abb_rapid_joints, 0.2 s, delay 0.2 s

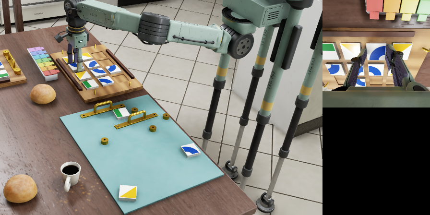R joints 1 107 104 80 71 80 -74, 682 -383 42, 0 0 -100, -5 -100 0, 49. Torso joints 574. Base. Camera 1369 1023 986, -51 -63 -59, -82 57 11
MoveAbsJ [1.4,106.7,103.6,79.7,71.0,80.3,-74.5], vmax, fine, tool0;
g_MoveTo 49.1;
Set_torso [573.5];
Set_base [0.0,0.0,0.0];

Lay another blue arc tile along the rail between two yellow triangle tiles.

MoveAbsJ [1.4,106.4,103.9,80.0,71.2,79.9,-74.7], vmax, fine, tool0;
g_MoveTo 59.3;
Set_base [-0.2,0.1,0.0];
